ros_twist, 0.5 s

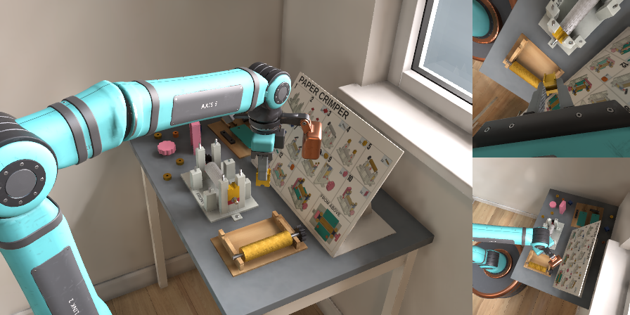R 537 18 176, 0 -1 -100, 78 63 -1, 23. Camera -136 -617 903, 54 59 -60, 73 -68 0

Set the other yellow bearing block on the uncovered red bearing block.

twist: {linear: {x: 0.026, y: 0.257, z: 0.045}, angular: {x: 0.01, y: 0.00, z: 0.71}}
gripper: {position: 0.000}
